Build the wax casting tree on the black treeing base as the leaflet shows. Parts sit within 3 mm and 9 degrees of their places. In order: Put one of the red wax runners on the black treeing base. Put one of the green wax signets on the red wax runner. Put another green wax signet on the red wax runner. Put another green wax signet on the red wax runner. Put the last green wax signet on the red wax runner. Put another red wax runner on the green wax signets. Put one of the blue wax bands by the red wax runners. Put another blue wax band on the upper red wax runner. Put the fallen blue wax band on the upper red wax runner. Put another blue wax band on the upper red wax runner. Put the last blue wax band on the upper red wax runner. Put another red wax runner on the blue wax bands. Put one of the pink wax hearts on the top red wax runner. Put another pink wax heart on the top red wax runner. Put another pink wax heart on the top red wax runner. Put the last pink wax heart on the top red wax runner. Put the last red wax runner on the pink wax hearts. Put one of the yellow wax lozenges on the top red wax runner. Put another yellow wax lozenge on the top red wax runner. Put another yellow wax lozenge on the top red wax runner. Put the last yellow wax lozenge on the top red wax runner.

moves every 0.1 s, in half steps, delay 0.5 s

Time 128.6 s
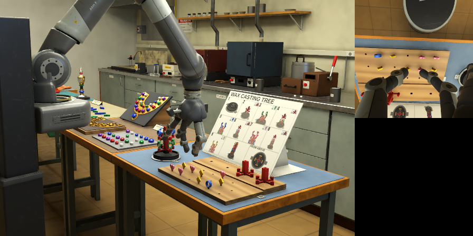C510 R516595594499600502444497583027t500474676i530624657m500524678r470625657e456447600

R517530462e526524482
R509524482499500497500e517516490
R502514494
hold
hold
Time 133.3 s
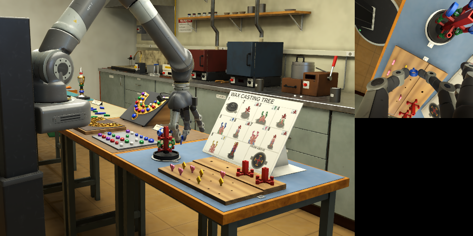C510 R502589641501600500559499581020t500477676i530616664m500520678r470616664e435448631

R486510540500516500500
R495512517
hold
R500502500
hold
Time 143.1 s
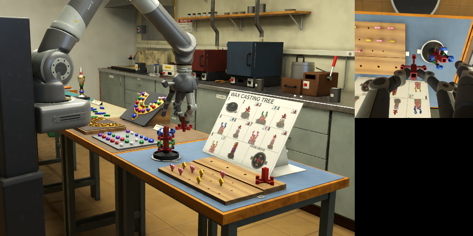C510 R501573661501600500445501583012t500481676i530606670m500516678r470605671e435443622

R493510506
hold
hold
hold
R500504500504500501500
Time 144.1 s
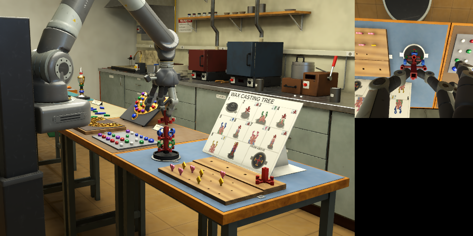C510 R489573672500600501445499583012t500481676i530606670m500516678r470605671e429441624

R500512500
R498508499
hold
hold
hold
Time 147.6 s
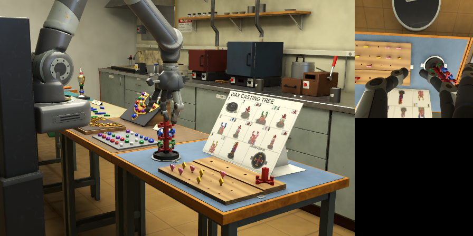C510 R494574632500600502444499583027t500474676i530622659m500524678r470617663e429435607

R503576488
R502554494e538530517
R499534497r500505496e523520513
R497516501r500505496e511508504
R500504500r500505496e503502499
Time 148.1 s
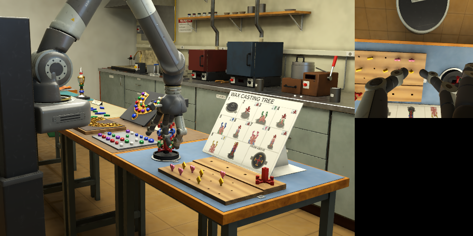C510 R497596618500600501444499583027t500474676i530622659m500524678r470616665e445443610

Rr500504496e498500499
hold
hold
hold
hold
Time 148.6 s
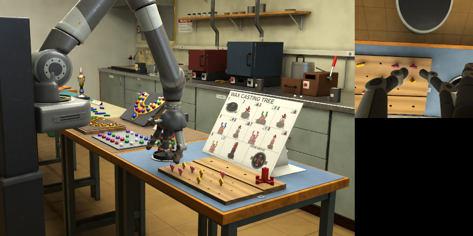C510 R497605617500600501444500583027t500474676i530622659m500524678r470622659e452448612

R500512500
R499524497
R499528497
R501526498
R500520500
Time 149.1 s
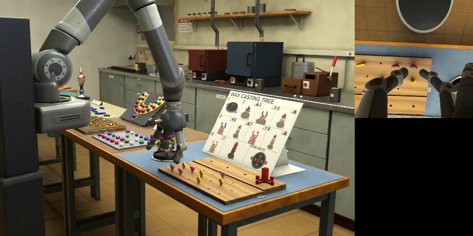C510 R497605617500600501444500583027t500474676i530622659m500524678r470624657e452448612

R500512500
R500504500
hold
hold
Rt500505500i500502498m500494500
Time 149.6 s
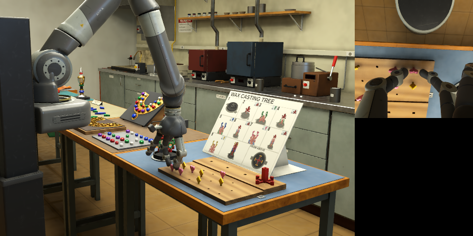C510 R497612617500600500444500583027t500474676i530622659m500524678r470624657e457452613

hold
Rt500505500
Rt500502499i500502498m500497498r500498502
R500492500i500500499r500495504
R500478500i500499500r500494505
R499456504m500497499r500494505
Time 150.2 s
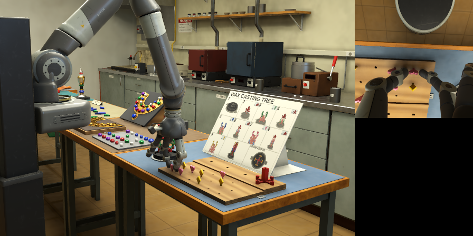C510 R497612617500600501444500583022t500476676i530622659m500521679r470624657e457452613

R496432509i500502498
R493416523
R488410541
R483416560497500501500i500504497r500498501
R478428577
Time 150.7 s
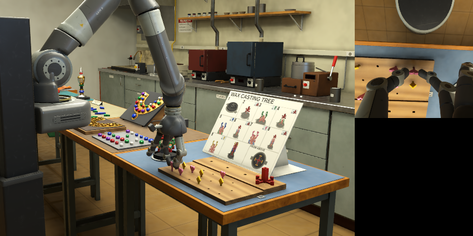C510 R497607617500600501444500583021t500476676i530616664m500521678r470619662e453449612

R475442589
R474456597
R471466600e467498530
R470470602
R471476600
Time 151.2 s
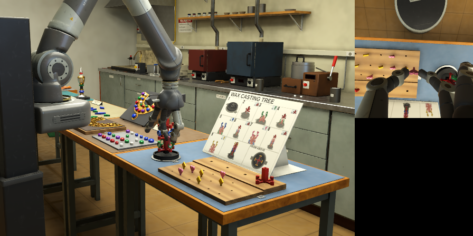C510 R492583632501600500444500583021t500476676i530618663m500521678r470615664e434438611

R475482591
R482492568
R490506541
R495512517
R498506506
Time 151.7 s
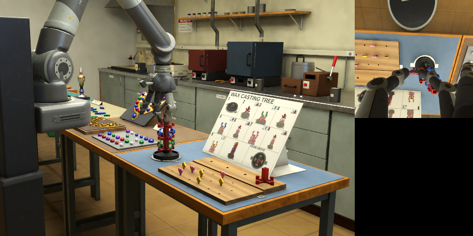C510 R484574660500600499444501583021t500476676i530619662m500521678r470615664e425437618

hold
hold
hold
R503504499499500497500
R503508497498500495500
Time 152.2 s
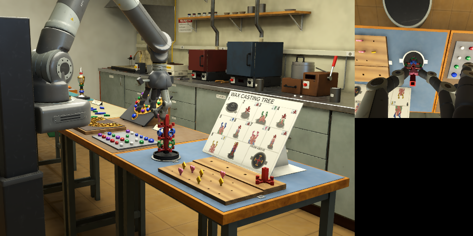C510 R482575668500600500444500583021t500476676i530619662m500521678r470615664e424439623

R501512498
R500512500
R500510500
R500510500
R500508500
R500506500
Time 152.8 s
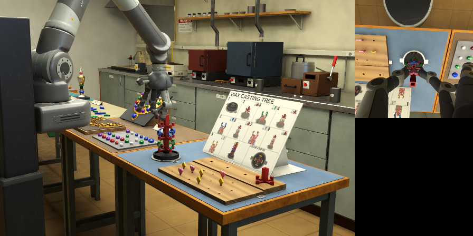C510 R482577667502600499444502583021t500476676i530619662m500521678r470615664e424439624

R500504500
hold
hold
hold
R501498498m500498500
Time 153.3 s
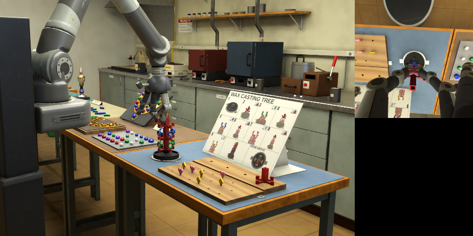C510 R482579667502600499444502583021t500476676i530619662m500521678r470615664e425440625

Rt500501500m500499500
R500498500t500499500m500501500
R500496500t500497500m500502500
R500494500
R500490500
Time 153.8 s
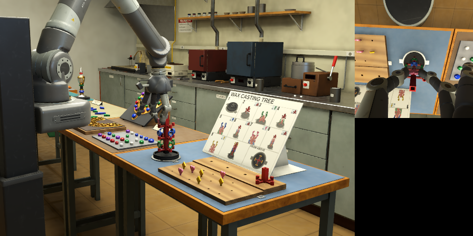C510 R482579667502600499444502583021t500476676i530619662m500521678r470615664e425440625

R500482500i500502498m500501500r500504497
R504474495i500504497r500507495
R514468475i500505496m500501500r500508494
R527468453
R540476432501500503500i500503497r500503497
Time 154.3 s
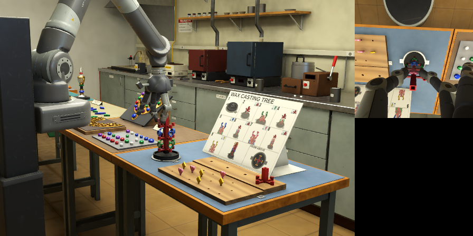C510 R482578667502600499444502583025t500474676i530619662m500523678r470615664e425440625

R550486419
R554496414501500503500i500503497
R553502411r500501499
R553506411e524502484
R552508413502500501500i500504496e529506488
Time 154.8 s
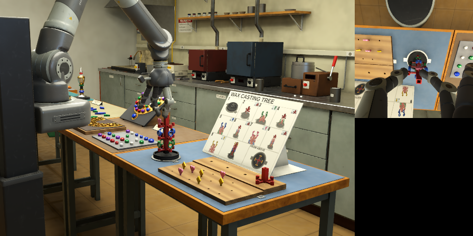C510 R488570658502600499444502583027t500474676i530623659m500524678r470623658e424436617

R550520417
R549534420
R543552429500500500500i500504496
R536568441501500503500
R529584455
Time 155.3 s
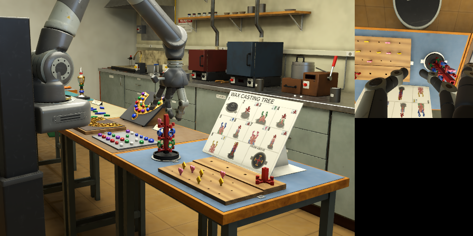C510 R501570636500600501444500583027t500474676i530622660m500524678r470624657e431436611

R520590467
R510584480503500499500
R506572491
R501552496e531530508
R500534500
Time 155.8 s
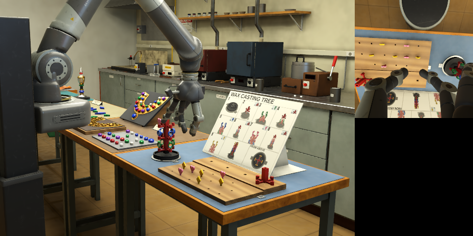C510 R513584617498600502444497583027t500474676i530622660m500524678r470624657e448444610

R497516501
hold
hold
hold
R500512500
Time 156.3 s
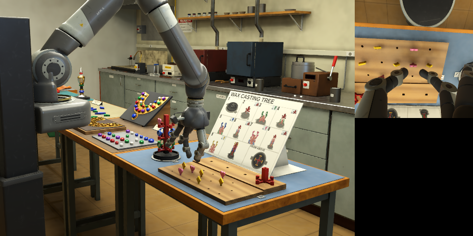C510 R515604613498600503444496583027t500474676i530622660m500524678r470624657e460454611

R501524498
R501528498499502502500
R500526500
R500520500500500500500
R500510500
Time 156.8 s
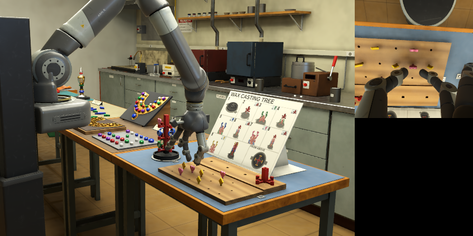C510 R515605613499600503444497583027t500474676i530622660m500524678r470624657e461454611

R500504500
hold
hold
Rt500504500i500503497m500495500
Rt500505500
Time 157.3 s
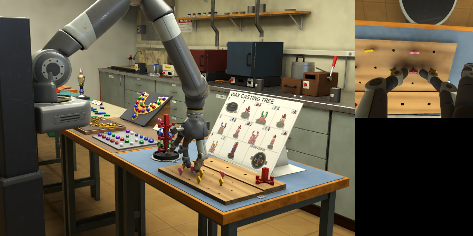C510 R515612613498600503444496583027t500474676i530622660m500524678r470624657e465458611

Rt500505500m500495500
Rt500501500i500503497m500498499
R500498500i500501499m500497498r500497503
R500488500t500500499i500500499r500496503
R498472499t500503499i500500499m500496499r500495504
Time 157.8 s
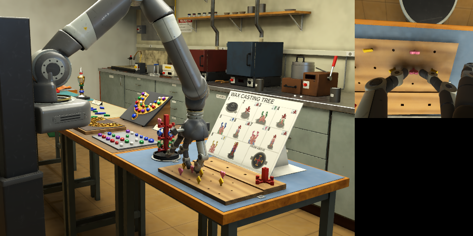C510 R515612613498600503444496583022t500476676i530621660m500521678r470624657e465458611

R497448503i500501499r500495504
R499428508
R495414517
R490408530i500503497r500497502
R485412548e435460513
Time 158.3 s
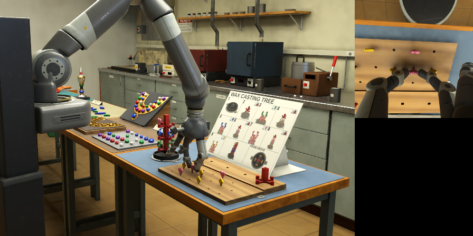C510 R515609613498600503444496583021t500476676i530617663m500520678r470620660e463457611

R482422566
R479440580
R476454587
R473466595
R473476599
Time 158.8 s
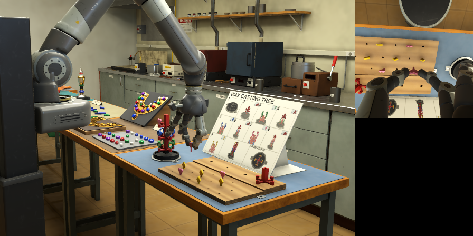C510 R513586619498600503444496583021t500477676i530615665m500521678r470616664e448444611

R471482600
R472484598
R472486598
R472490598e482512540
R475498589
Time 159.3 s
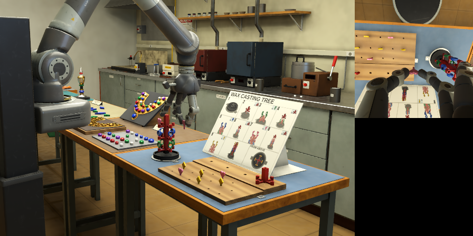C510 R506574644498600503444497583021t500477676i530614666m500521678r470615664e437441616

R479510574
R489518545
R495522517
R499514504
hold
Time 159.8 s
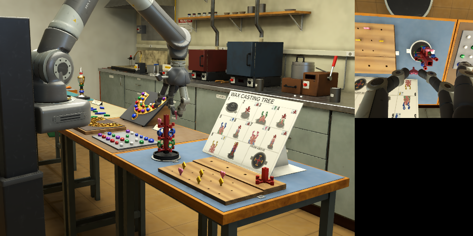C510 R498571672498600502444497583021t500477676i530614666m500521678r470615664e432444627

hold
R498502499
R498506499
R500510500
R500512500
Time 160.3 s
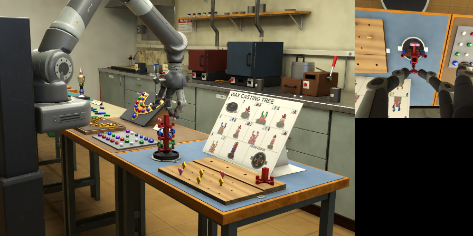C510 R497575677498600503444497583021t500477676i530614666m500521678r470615664e433446630

R500510500
R501510498
R501508498
R500508500
hold
hold
